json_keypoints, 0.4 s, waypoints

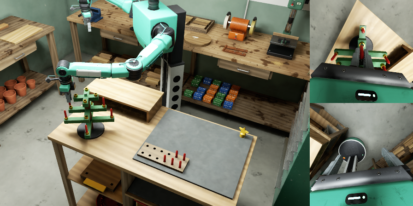R 462 -280 368, 0 0 -100, 0 -100 0, 110. L 751 392 254, 1 0 -100, -43 -90 0, 11. Base. Camera 881 1820 1319, -33 -71 -62, -91 41 2
{"right": {"points": [462.1, -280.2, 487.7, 461.8, -215.1, 367.8, 461.8, -345.1, 367.7]}, "left": {"points": [750.6, 392.6, 373.6, 744.6, 378.2, 253.6, 758.1, 406.2, 253.6]}, "base": [0.0, 0.0, 0.000]}

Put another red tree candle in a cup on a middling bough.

{"right": {"points": [462.2, -280.0, 487.7, 461.9, -215.0, 367.7, 461.9, -345.0, 367.6]}, "left": {"points": [748.2, 391.3, 363.4, 744.5, 381.7, 243.5, 753.2, 399.9, 243.4]}}
